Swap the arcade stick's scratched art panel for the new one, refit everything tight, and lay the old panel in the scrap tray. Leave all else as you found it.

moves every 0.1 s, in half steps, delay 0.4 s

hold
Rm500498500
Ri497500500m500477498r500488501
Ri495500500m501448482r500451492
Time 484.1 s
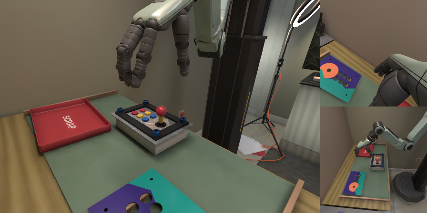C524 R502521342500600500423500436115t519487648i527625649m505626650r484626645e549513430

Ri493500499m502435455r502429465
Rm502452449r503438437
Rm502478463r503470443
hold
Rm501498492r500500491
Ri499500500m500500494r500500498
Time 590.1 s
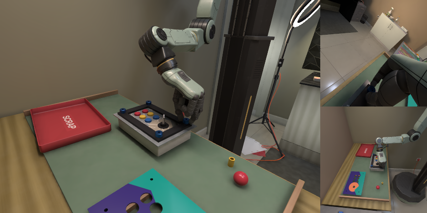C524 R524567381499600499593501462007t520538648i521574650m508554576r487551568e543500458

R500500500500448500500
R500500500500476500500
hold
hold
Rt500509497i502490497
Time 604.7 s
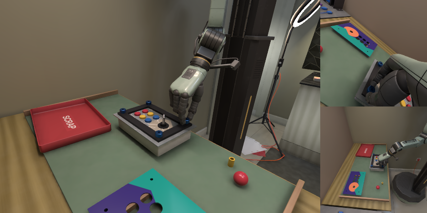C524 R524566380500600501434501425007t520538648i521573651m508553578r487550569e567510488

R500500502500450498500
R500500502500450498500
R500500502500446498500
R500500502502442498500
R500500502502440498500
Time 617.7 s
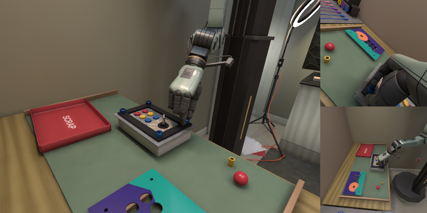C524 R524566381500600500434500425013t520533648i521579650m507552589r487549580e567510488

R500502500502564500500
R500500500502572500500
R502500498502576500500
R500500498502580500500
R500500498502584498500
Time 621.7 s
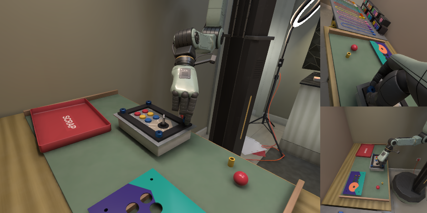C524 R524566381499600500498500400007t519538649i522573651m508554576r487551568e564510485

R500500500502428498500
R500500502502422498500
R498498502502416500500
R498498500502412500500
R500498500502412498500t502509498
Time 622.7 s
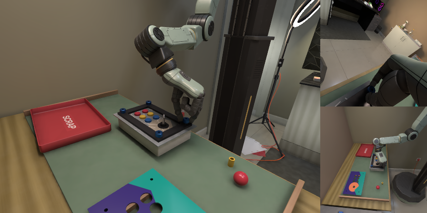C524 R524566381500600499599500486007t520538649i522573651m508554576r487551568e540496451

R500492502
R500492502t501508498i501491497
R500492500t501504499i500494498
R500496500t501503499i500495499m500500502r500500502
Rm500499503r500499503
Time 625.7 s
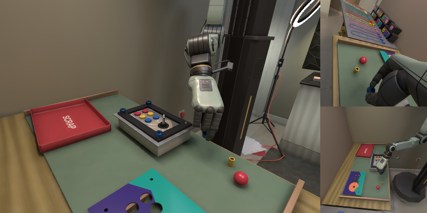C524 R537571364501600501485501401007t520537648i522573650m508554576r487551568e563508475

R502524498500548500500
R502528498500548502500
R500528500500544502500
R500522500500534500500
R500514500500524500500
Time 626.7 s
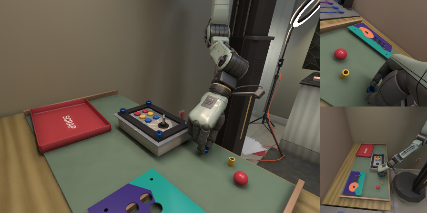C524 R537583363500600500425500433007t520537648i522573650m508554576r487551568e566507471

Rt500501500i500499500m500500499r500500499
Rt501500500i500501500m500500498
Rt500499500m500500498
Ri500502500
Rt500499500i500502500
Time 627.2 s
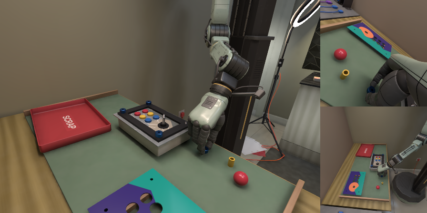C524 R537583363500600500426500433008t520536649i521573651m508554578r487551569e566507471

Rt500497500i500505500
Rt500492500i499512500m500499505r500499505
Rt500490500i498516499r500497507
Rt500490500i498518499m500498509r500498509
Rt500495500i498514499m499500507r500499507
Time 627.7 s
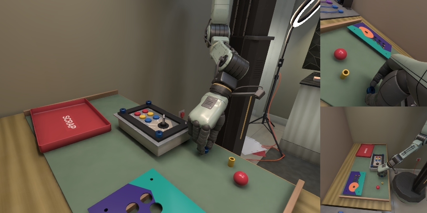C524 R537583363500600500426500433011t520534649i521574650m508554576r487551568e566507471

Ri500503500m499500507
Ri500496501m500501505r500500503
R500498500i501494501
R500490500
R500474500500502500500i500498500
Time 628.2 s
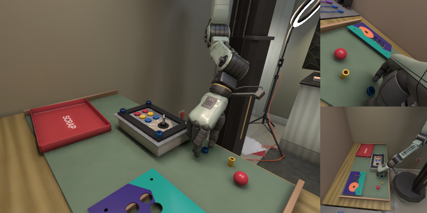C524 R537583363500600500426500433031t520523649i519594649m508552587r487549578e566507471

R500452502500508500500
R496430506500520500500
R491416514500532500500
R479412525502542500500
R465424539502550500500
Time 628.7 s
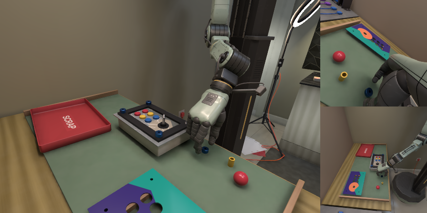C524 R537577363500600500424500435029t520523649i520589650m508553589r487549580e566508472

R452448556502554500500
R441470568502556500500
R433486579502560500500
R429496583502564500500
R429502583502566500500
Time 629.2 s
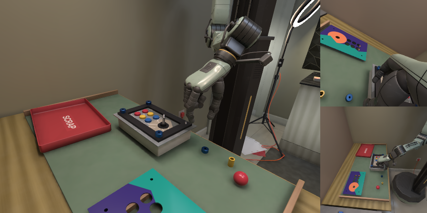C524 R528556374500600499403500476029t520523649i519589650m508553589r487549580e566508471

R429502583502566500500
R427500585502564502500
R427502585502560502500
R427504585504556500500
R433508579504550500500
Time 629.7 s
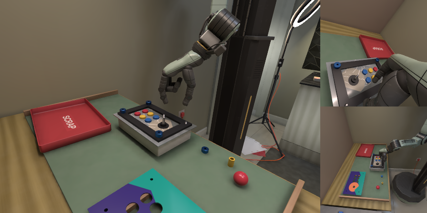C524 R511555395501600499405502530029t520523649i519589650m508553589r487549580e563508473

R450512560502536502500
R467516539502522502500
R483516519502512502500
R492512506
R498510502500504500500
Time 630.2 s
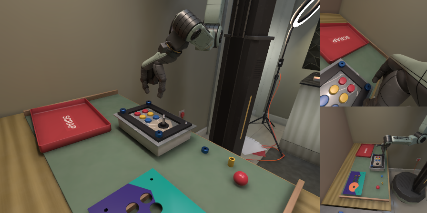C524 R492557416501600499431501572029t520523649i519589650m508553589r487549580e558507473

R500508502
hold
hold
hold
R500510500500504500500t500503500i500497500
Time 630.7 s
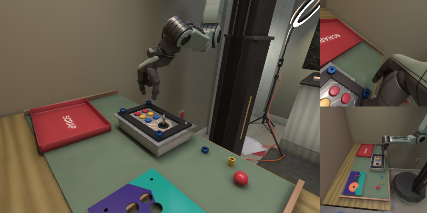C524 R491560418501600499435501576029t520523649i519589650m508553589r487549580e557507472

R500522498500508500500t500505500i500494500
R500526498500508500500t500505500
R500524500500508500500t500505500i501494500
R500518500t500505500i501494500
R500512500t500505500i501494500
R500506500t499505500i500494500
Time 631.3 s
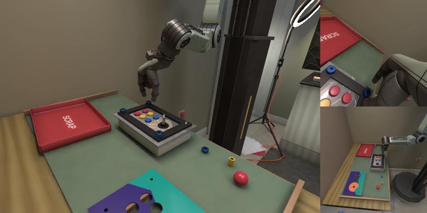C524 R491564418501600500438501578023t520527649i520585650m508553589r487549580e556507471

Rt499505500i500494500
Rt500505500i501494500
Rt500505500i501494500
Rt500505500i500499500
R500500500t500502499i500497499
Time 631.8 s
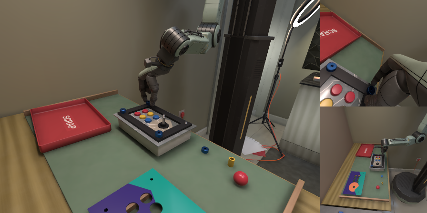C524 R491567418501600499440501580012t519534649i521576650m508553589r487549580e555507471

Rt500508497i501490497m500500499r500500498
Rt501514496i503483495m500499496r500500496
Rt502518494i504480493
Rm500500496r500500496
Rm500500496r500500497
Ri502482494m500500496r500500497
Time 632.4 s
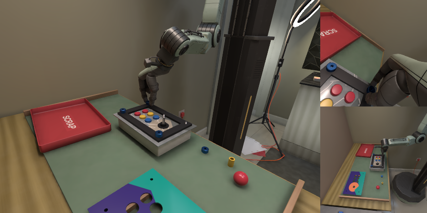C524 R491567418500600500440501580007t519538649i521574651m508553589r487549579e555507471

Rt501511497i500488496m500500496r500501497
R500498500500494500500t501508498i500491497m500500496r500501497
R500498500500482500500m500500496r500501497
R502500500500466500500m500500496r500501497
R502500502500450500500i501491498m500501497r500501497
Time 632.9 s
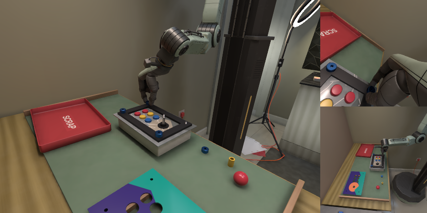C524 R490567418500600500440501580006t520538648i522573650m508552582r487549573e555507471

R500500502500434500500
R500500502498422500500t500511498i502488497m500502499r500501498
R500500502498422502500t500513497i502486496
R500500502498426502500t500515496i503484495
R502500502498430500500t500517495i503483494
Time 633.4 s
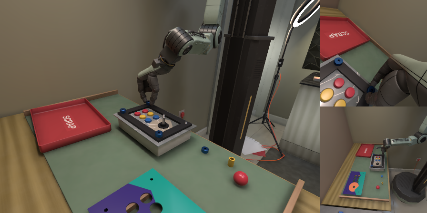C524 R490567418501600501414501551007t521537648i521573651m509553576r487551568e561509481

R502502502498438500500t500518494i503481493
R500502502498446502500
R500500502500448500500
R500500502500448500500
R500502502498450500500
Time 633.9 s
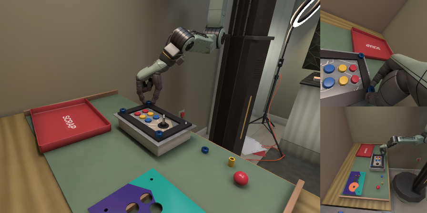C524 R490567418501600500401501484007t521538649i521573650m509554576r487551567e571510496

R500500502498452500500
R500500502498452500500
R500502502500450498500
R500500502500450498500
R500500502500450498500
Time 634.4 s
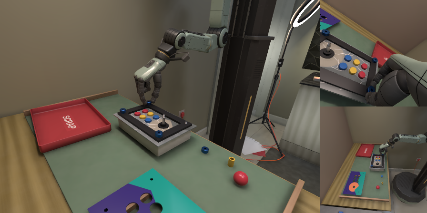C524 R490567418500600500418500443007t521538649i521573650m509554576r487551567e574510499

R500502502500450500500
R500502502500446500500
R500502502500440498500t498517495
R500500502500436498500
R500500502500432498500
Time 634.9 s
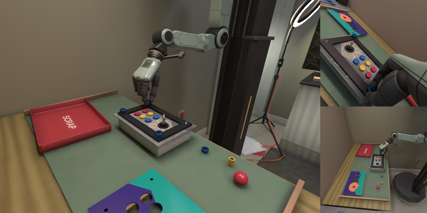C524 R490567418500600501453500412007t521538648i521573650m509554576r487551567e571510495

R498502502502424498500
R498502502502418498500
R498502502502412498500
R498502502502408498500
R498502500502416496500
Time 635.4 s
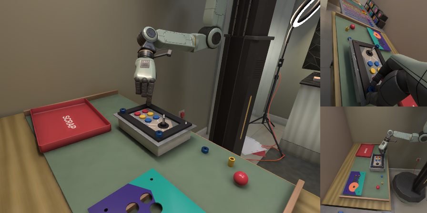C524 R491567418499600500519500402007t519538648i521573650m509554576r487551567e556509487

R498502500502428496500
R498500502502454498500
R498500500502482500500
hold
hold
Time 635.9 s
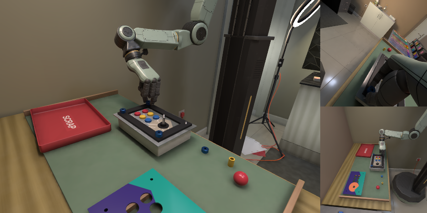C524 R491567418499600499584500445007t519538648i521573650m509554576r487551567e536503474

Rt501511497i502487496
R498502500500506500500t500503499i500497499
R498502500500514500500t500499500i500501500
R498502502500522500500
R500502502500542500500t500499500
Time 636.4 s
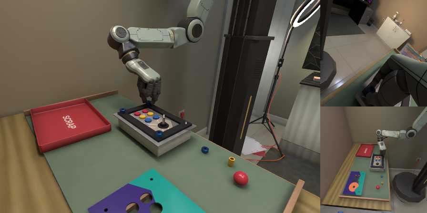C524 R491567418499600500588500452007t519538648i521573650m509554576r487551567e534502473

R500502500500562500500t500499500i500500499
R500502500500578500500t500496500i499503500
R500502500500588500500t500496500i499504500
R500500500500586500500t500497500i499504500
R500502502500582500500t500499500
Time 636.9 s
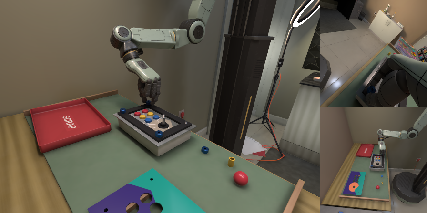C524 R491567418499600500568501427009t519537649i521575650m509554576r487551567e541505478

R500502500500578500500m500500501r500499501
R502500500498570502500m500498504r500498505
R502500500498562502500t501500500m500500507r500499506
R502500500500558502500i500499500m500499504r500499506
R500500500500556502500m500497506r500499507
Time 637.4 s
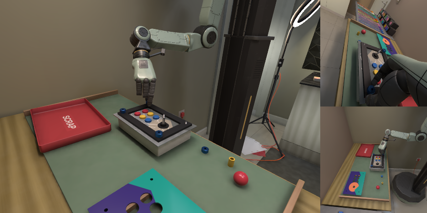C524 R490567418501600501496501400015t518533649i520580650m509554576r487551567e561510490

R500500500500554500500m499498505r500499506
R500500500500550500500r500499505
R500500500500548502500m500500503
R502502500500548502500m500500503
R502502500500548500500m500501502
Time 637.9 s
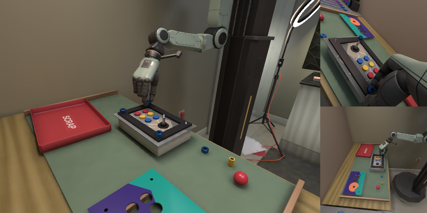C524 R490567418501600501443501418013t519533649i520579650m508551585r487549577e572510496

R500500500500550500500m500501502
R500500500500550500500m500501501
R500500498500550500500m500501501
R500500498500550500500
R500502500502554500500
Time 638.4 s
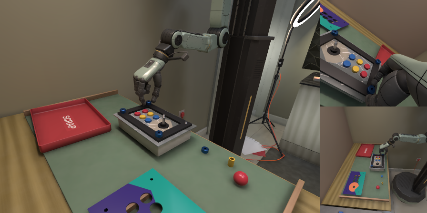C524 R491567418500600500412500453014t519533649i520579650m508552588r487548579e574510499

R500500500502560500500
R500500500500564500500
R500502498500570500500
R500502498500576498500
R500500498502580498500
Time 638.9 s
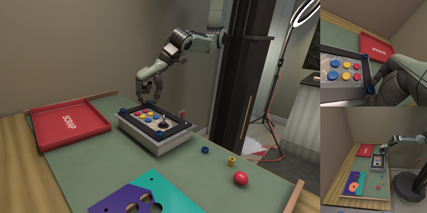C524 R491567418500600500400500503014t519533649i520579650m508552589r487548579e569510493

R500500500502576498500
R500500500502566498500
R500500500502540498500
hold
R500500502
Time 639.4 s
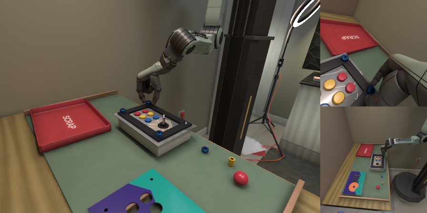C524 R491567418499600499427500568014t519533649i520579650m508552589r487548579e559508476

hold
Rt500501500i500499500
Rt500504500i500495500
R500500500500496500500
R500500500500494500500t500504500i501495500
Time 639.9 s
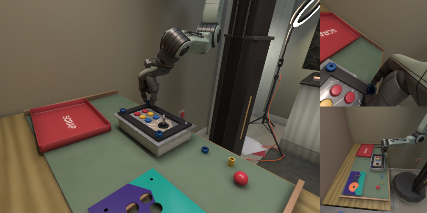C524 R491567418500600500440500580014t519533649i520579650m508552589r487548579e556507471

R500500500500490500500t500499500i501495500
R500500500500480500500i500497500
R500500500500468500500t500505499i500496499
R502500500498448500500t501510498i501492497m500500496r500500497
R502502500498428500500t501514497i502488496r500500496
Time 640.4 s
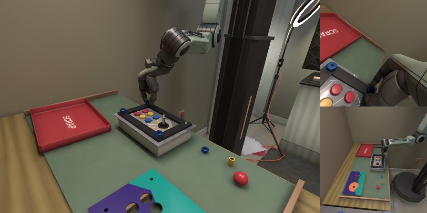C524 R490567418500600500437500578009t519536649i521574650m508552589r487548579e556507472

R500500502500422500500t501511497
R500500502500424500500t500512497i502487496m500500496r500500496
R500500500498428500500m500500496
R502500500498436500500r500500497
R502500502498442502500m500500496r500501497
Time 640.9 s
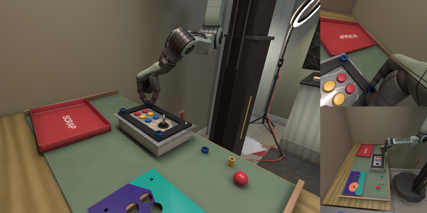C524 R490567418501600501406501533006t520538649i521573650m508553586r487548576e564510486

R502500502498444500500
R502500502498446500500m500500496r500501497
R500502502498450500500
R500500502498452500500t500511497m500501497r500501497
R502500502500452498500
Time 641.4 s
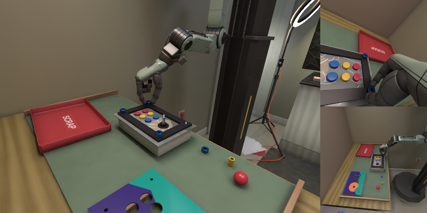C524 R490567418500600501403500477006t520538649i521573650m508553581r487549572e572510498

R500500502500452498500
R500500502498450500500m500500499r500502499
R502500502498450500500
R502500502500450498500
R500500502500450498500
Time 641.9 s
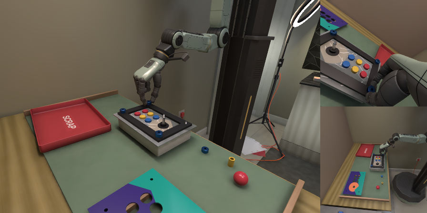C524 R490567418500600501424501435006t520538648i521574650m508554577r487550568e574510498

R500500502500446498500
R500500502500440498500
R500500502500438498500
R500500502500432498500
R500500502502424498500
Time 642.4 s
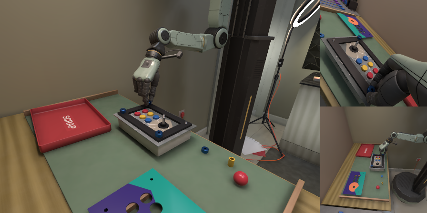C524 R490567418499600500468500405006t519539648i521574650m508554576r487552567e569510494

R500500502502418498500
R500500502502412498500
R500500502502408498500
R500500502502416498500
R500500502502430498500
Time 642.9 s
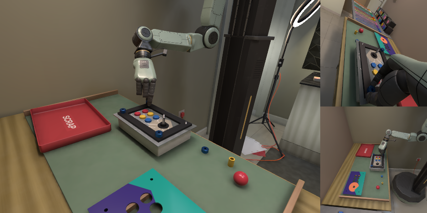C524 R491567418499600500536500407006t519539648i521574650m508554576r487552567e551508485

R500500502502456498500
R500500502502484498500
hold
hold
Rt501506498i501492498
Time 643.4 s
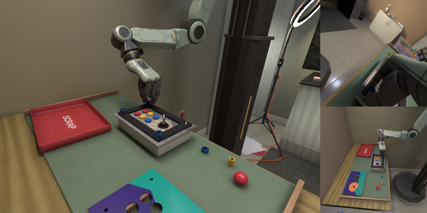C524 R491567418499600499586501449006t519539648i521574650m508554576r487552567e535502473

R500500502500504500500t500501500i500499500
R500500502500514500500t500499500i500501500
R500500502500524500500
R500500500500542500500t501499500i500501500
R500500500500560500500t501499500
